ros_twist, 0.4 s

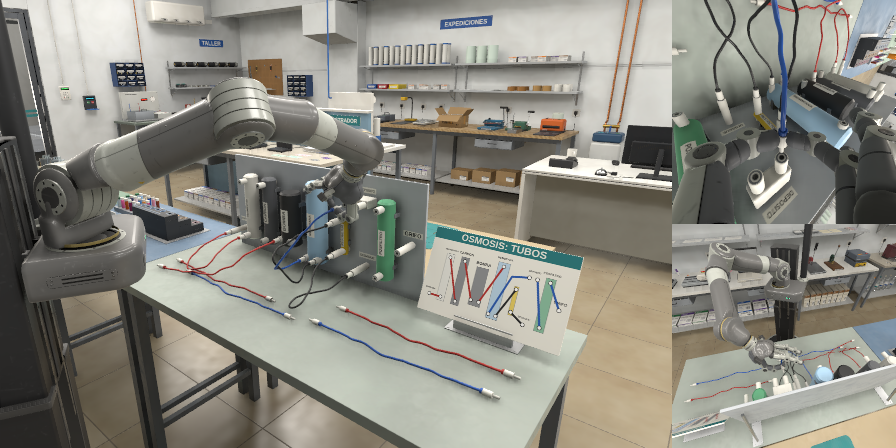R 680 198 289, -2 69 -72, -37 67 65, 6, tips 0 -17 158, 30 94 177, 0 12 161, -30 94 177. Base. Camera 224 -1013 670, 34 89 -31, 93 -36 -1

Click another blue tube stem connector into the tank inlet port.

twist: {linear: {x: 0.009, y: 0.007, z: 0.000}, angular: {x: 0.00, y: 0.00, z: 0.00}}
gripper: {position: 0.000}
thumb: {thumb_x: 0.000, thumb_y: 0.002, thumb_z: -0.002}
index: {index_x: 0.000, index_y: 0.000, index_z: -0.002}
middle: {middle_x: 0.000, middle_y: -0.005, middle_z: -0.005}
ring: {ring_x: 0.000, ring_y: 0.000, ring_z: 0.000}
cmd_vel: {linear: {x: 0.000, y: 0.000}, angular: {z: 0.000}}
